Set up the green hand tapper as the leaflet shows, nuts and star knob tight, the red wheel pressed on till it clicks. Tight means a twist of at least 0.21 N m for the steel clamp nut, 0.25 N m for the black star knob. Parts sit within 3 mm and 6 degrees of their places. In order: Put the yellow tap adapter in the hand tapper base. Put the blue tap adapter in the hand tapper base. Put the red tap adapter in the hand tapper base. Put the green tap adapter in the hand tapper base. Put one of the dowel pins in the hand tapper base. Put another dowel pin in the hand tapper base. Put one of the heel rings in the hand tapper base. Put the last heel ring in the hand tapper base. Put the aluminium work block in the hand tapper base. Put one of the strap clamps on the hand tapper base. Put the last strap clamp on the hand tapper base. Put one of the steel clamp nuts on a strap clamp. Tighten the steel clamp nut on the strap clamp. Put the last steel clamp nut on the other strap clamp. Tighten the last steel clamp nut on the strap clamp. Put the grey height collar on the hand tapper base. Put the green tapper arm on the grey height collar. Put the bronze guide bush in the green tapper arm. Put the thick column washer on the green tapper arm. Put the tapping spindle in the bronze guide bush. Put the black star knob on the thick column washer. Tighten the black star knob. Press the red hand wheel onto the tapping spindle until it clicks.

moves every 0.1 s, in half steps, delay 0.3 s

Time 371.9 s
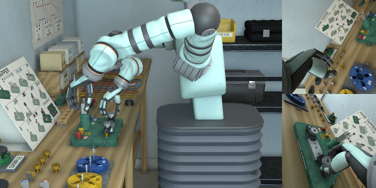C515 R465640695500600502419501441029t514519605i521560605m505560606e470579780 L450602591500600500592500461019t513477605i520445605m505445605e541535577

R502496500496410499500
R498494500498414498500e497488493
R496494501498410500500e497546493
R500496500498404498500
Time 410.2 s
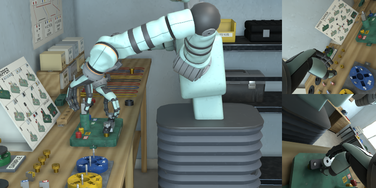C515 R465640694500600500566500425030t513518604i520561605m505560606e470582777 L450602591500600500592500461019t513477605i520445605m505445605e541535577

Rt500499500i500496500m500494500
Ri500496500m500500499
Rt500502500i500501500m500498499
Rt501512497i500497499m500495497
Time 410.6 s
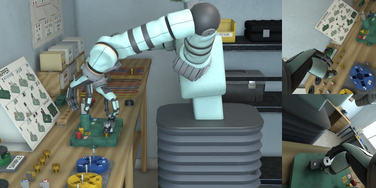C515 R465640694500600500566500425024t513519605i520556605m505555606e470582777 L451602591500600500592500461019t513477605i520445605m505445605e541535577

Rt502520495i499493498m500490497
Rt501518495i499492498
Rt501516496m500491497
R504496501500522500500
R504498501500554500500
R502498502500574500500
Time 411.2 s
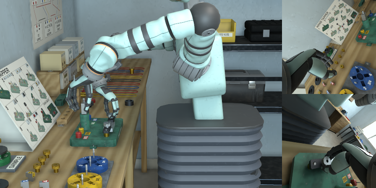C515 R465640694500600500566500425021t513522604i520555605m505554606e470582777 L450602591500600500592500461019t513477605i520445605m505445605e541535577

R502498502500580500500
R502498502500582502500t507518495i498492498m499490496
R506498503500582500500t509520494i498491497m499489495
R507496503500580498500t511522493i498489497
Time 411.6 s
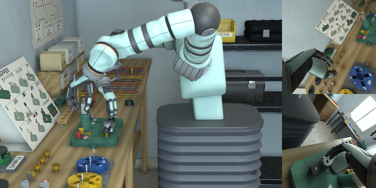C515 R465640694500600500521500402019t508522604i520555605m505554605e472575784 L451602591500600500592500461019t513477605i520445605m505445605e541535577

R508496501500580500500t513521493i498489496m500490495
R510496502500582502500t515519493i498488496m500491496
R510494500500582502500t517518494
R513494496498560502500t510516495i499491497
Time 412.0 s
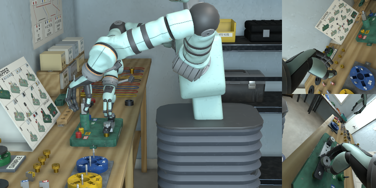C515 R464640694501600501460501408014t503527603i520555605m505551604e472571785 L450602591500600500592500461019t513477605i520445605m505445605e541535577

R515494495500528502500
Rt511516495i499488497m500493498
R513494494
hold
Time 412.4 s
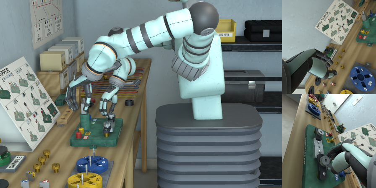C515 R464640695500600499425500434006t502532601i520555605m505548603e471575781 L450602591500600500592500461019t513477605i520445605m505445605e541535577

Rt512510497i498491497m500494498
Rt509493503i499499499m500504500
Rt505480505i500508500m501514501
R515496497500498500500t505477505i500510500m501516501
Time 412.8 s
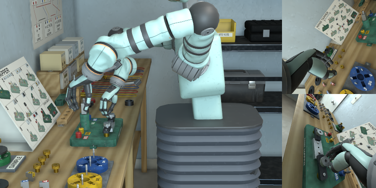C515 R464640694500600500425500434000t503539599i521553605m505548604e470575781 L450602591500600500592500461019t513477605i520445605m505445605e541535577

Rt508473505i499511500m500514501
Rt512471505i499506500m500506500
Rt516477502i500502500m500502500
Rt509494501
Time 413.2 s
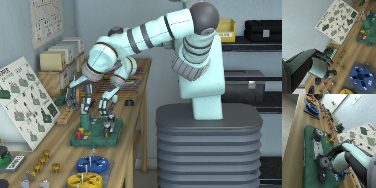C515 R464640694500600499425500433024t499526601i520562605m506562605e470575781 L450602591500600500592500461019t513477605i520445605m505445605e541535577

Rt503504500
Rt499508500
Rt498506500
hold
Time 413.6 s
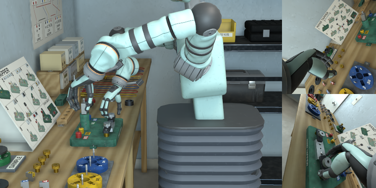C515 R466640694500600500425500433044t515508604i520565605m506564605e471575781 L451602591500600500592500461019t513477605i520445605m505445605e541536577

hold
hold
hold
hold
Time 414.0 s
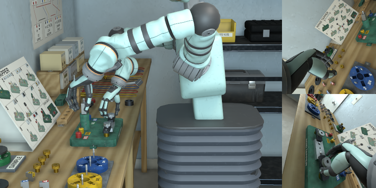C515 R465640694500600500425500434038t513514604i520564605m506564605e470575781 L451602591500600500592500461019t513477605i520445605m505445605e541535577

R502498502
R503498505
hold
hold
hold
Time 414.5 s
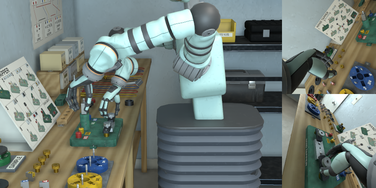C515 R465640694500600500425500434038t513514604i520564605m506564605e470575781 L450602591500600500592500461019t513477605i520445605m505445605e541535577

Rt500504500i500495500m500496500
hold
Rt500504500i500495500m500496500
Rt500504500i500495500m500496500
Rt500504500i500495500m500496500
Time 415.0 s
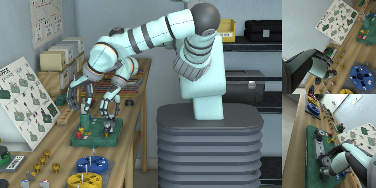C515 R465640694500600500425500434032t513516604i520561605m506562605e471575781 L450602591500600500592500461019t513477605i520445605m505445605e541535577

Rt500504500i500495500m500496500
Rt500504500i499500500m500496500
Rt500504500m500501500
Rt500506499i499496499m500497499
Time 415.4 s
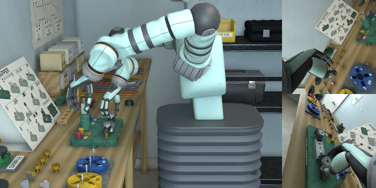C515 R465640694500600500425500434024t513521604i521557606m506558605e471575781 L450602591500600500592500461019t513477605i520445605m505445605e541535577

Rt501519494i499488497m499491496
Rt503530487i498481494m499484493
Rt503532485i497481493m499483493
Rt503533485i497481493m499483493
Rt503532485
Rm500484493
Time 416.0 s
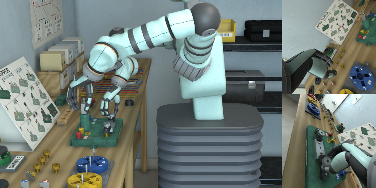C515 R465640694500600500425500434019t513524604i520555605m505556604e471576781 L451602591500600500592500461019t513477605i520445605m505445605e541535577

Ri497481493
hold
R502496502500504500500
R499496506500512500500
R499496506500512502500
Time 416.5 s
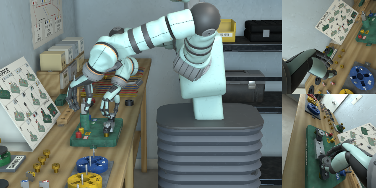C515 R465640694500600500425500434018t514524604i521555605m504555604e471576781 L450602591500600500592500461019t513477605i520445605m505445605e541535577

R499496506
R499496506500502500500
hold
hold
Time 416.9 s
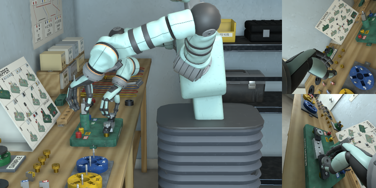C515 R465640695500600500421499439018t514524604i522555605m504554604e470576781 L451602591500600500592500461019t513477605i520445605m505445605e541535577

R497496507500508500500
R496496509500514500500
R497496507502510502500t501532484i495479492m500486494
hold
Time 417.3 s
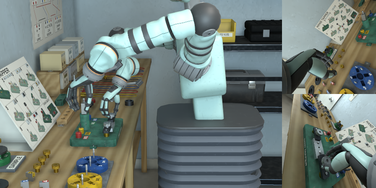C515 R465640695500600499419500441018t514524604i522556605m504554604e470576780 L451602591500600500592500461019t513477605i520445605m505445605e541535577

R497498507500502500500
hold
hold
R494496511500508500500
R492496513500516500500
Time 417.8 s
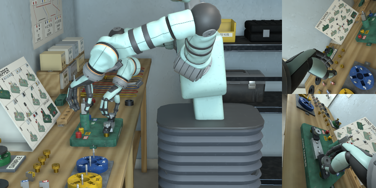C515 R465640695500600500417500444018t513524604i522556606m504554604e470576780 L451602591500600500592500461019t513477605i520445605m505445605e541535577

R494498511502512502500
Ri495477491m501490496
Rm501493497
R502496500t509527487i495477492m500493497
